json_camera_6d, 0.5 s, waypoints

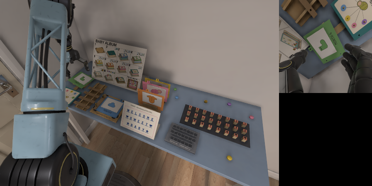R -461 -164 1067, 5 69 72, -94 29 -21, 116, tips 0 -71 176, 30 68 178, 0 69 178, -30 68 178. Base. Camera 1540, -4 -68 -73
{"arm": {"position": [-0.461, -0.164, 1.067], "rotation": [0.350, 0.666, -0.658, -0.935, 0.286, -0.208], "gripper": 0.116, "thumb": [0.000, -0.071, 0.176], "index": [0.030, 0.068, 0.178], "middle": [0.000, 0.069, 0.178], "ring": [-0.030, 0.068, 0.178]}, "base": [0.000, 0.000, 0.000]}

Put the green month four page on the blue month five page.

{"arm": {"position": [-0.467, -0.158, 1.069], "rotation": [0.918, 0.258, -0.300, -0.393, 0.680, -0.619], "gripper": 0.152, "thumb": [0.000, -0.093, 0.176], "index": [0.030, 0.090, 0.179], "middle": [0.000, 0.089, 0.178], "ring": [-0.030, 0.087, 0.179]}, "base": [0.001, 0.000, 0.000]}
